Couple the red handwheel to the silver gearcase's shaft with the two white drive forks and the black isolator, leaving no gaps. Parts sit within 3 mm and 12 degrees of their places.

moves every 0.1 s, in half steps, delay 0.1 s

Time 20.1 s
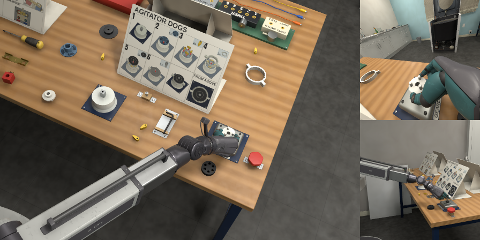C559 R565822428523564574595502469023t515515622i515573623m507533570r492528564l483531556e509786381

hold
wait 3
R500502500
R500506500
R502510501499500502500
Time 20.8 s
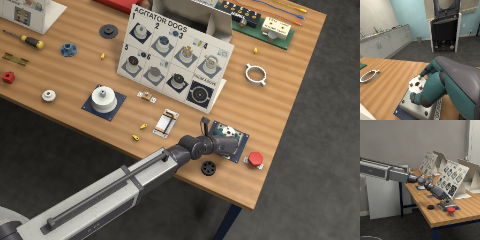C559 R565822428523564574595502469023t515515622i515573623m507533570r492528564l483531556e509787382

R502512501
R500512500
R500510500
R502510501
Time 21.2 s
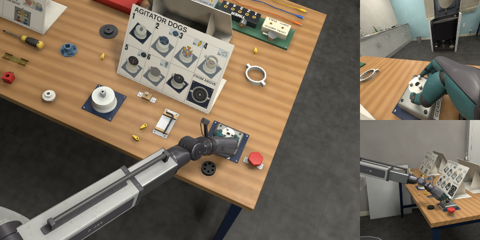C559 R565825428522564573595503469023t515515622i515573623m507533570r492528564l483531556e509788382

R502512501
R500512500
R500512500
hold
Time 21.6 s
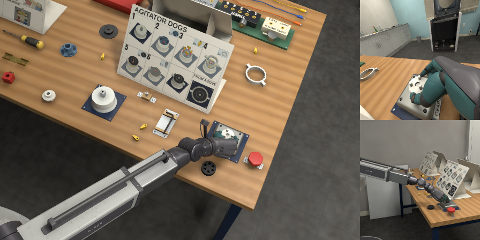C559 R565827429522564573595503469023t514515622i515573623m507533570r492528564l483531556e509790382

hold
R502500501
hold
hold
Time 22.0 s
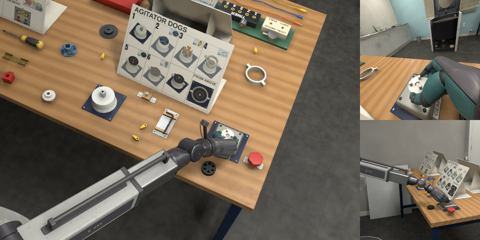C559 R565827428522564573595503469023t515514622i515573623m507533570r492528564l483531556e509791382

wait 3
Rt500510498i501491499r500500499
R502500501t500501500i500499500r500500499
Rt500499500i500501500r499500500
Rr499500500
Rt500499500i500501500r500500499
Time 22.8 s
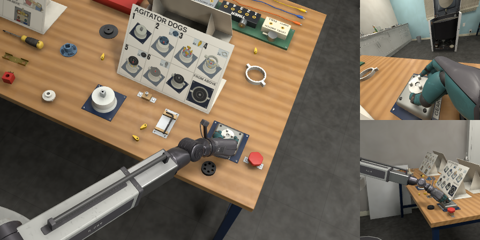C559 R565827429522564573595503469026t515513622i515575623m507533570r492528564l483531556e509791382

Rt500499500r500500499
Rt500495500i500504500
Rt500493500i500510500m500501508r500501506l500499505
Ri500510500m499501511l500500509
